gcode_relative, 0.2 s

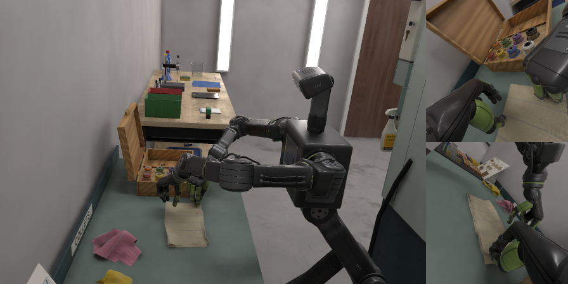R 432 -76 27, 17 21 -96, 58 77 27, 0, tips 16 35 122, 23 43 123, 5 42 122, -10 43 56, -22 42 51. L 533 -15 62, 1 0 -100, -71 70 -1, 32, tips 15 -23 124, 24 -70 126, 7 -70 125, -10 -40 66, -21 -40 60. Base. Camera 484 1286 792, -7 -93 -35, -100 5 7

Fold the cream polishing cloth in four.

T1 G91 G1 X-0.3 Y0.9 Z-2.4 A-3.8 B2.8 C0.8 S0.0
T2 G91 G1 X0.2 Y0.3 Z-0.1
